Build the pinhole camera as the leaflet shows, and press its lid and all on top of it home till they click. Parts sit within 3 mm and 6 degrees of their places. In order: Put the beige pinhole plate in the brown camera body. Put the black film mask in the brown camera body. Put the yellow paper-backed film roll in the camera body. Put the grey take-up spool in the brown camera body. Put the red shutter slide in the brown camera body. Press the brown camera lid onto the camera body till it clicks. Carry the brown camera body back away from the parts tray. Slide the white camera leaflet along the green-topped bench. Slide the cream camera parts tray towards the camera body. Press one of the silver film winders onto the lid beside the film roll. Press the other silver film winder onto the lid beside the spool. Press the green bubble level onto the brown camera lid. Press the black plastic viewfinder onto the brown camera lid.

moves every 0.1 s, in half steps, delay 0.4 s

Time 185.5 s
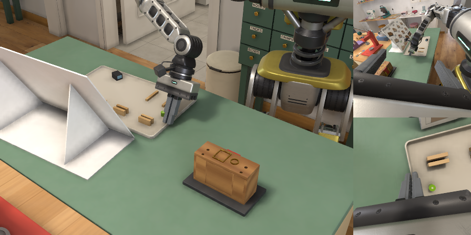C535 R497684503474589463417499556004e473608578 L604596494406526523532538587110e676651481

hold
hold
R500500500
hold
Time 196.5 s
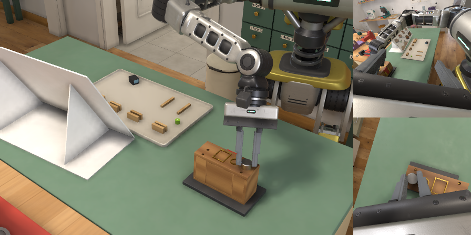C535 R540661434493587451401501514022e499602516 L604596494406526523532538587110e676651481

hold
R499514502
R499506502
R499504502
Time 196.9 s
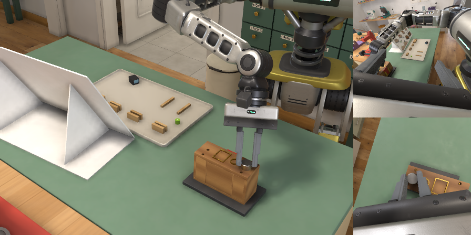C535 R540661433493586449401500514022e499602516 L604596494406526523532538587110e676651481

hold
hold
R500500500500500500500
hold
hold
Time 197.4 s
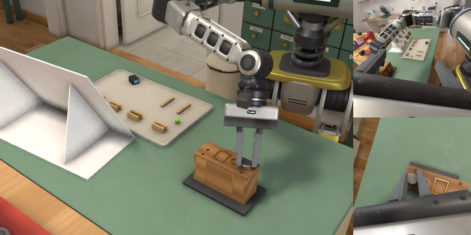C535 R540661433493587450401500514022e499602516 L604596494406526523532538587110e676651481

hold
R500500500500500500512
hold
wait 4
R496474503503500499500
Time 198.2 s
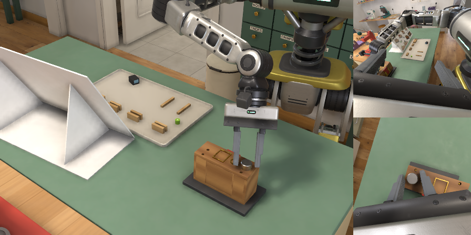C535 R540661433493586450401500514034e499602516 L604596494406526523532538587110e676651481

R490452510503502499500
R463452535502512501500
R437474562502522501500
R421492576500528500500
R416504580500530500506
R415510582501530498500e451498574
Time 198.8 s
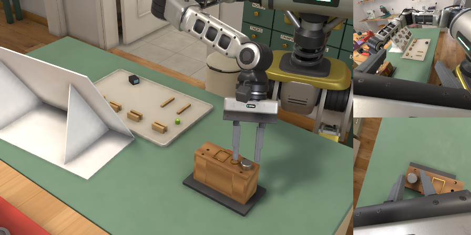C535 R539656434493587451401501515034e498599517 L604596494406526523532538587110e676651481

R417512583503530499500
R417512583503530499500
R417512583502530501500
R417512583502530501500
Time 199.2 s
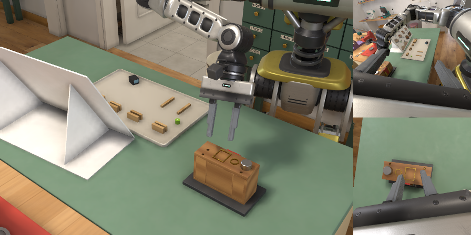C535 R524653449484587453406500533040e487598530 L604596494406526523532538587110e676651481

R417512583502530501500
R417512583501530498500
R417512583500530500500
R419510584502530501500
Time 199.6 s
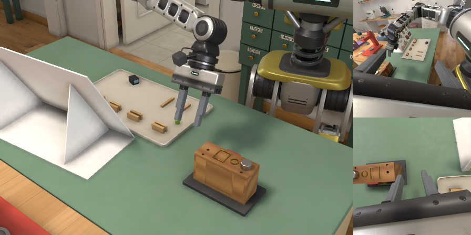C535 R506655466475588459415501552040e478599547 L604596494406526523532538587110e676651481

R420510582502530501500
R420512582503528499500
R419512584503528499500
R417510583500530500500
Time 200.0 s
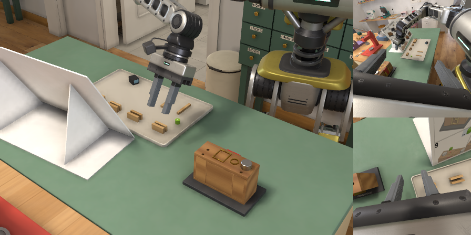C535 R488658484467588465428501570040e473603567 L604596494406526523532538587110e676651481

R417510583500530500500
R419512584502530501500
R422512583502530501500e525514559
R422510583500530500500e525516554
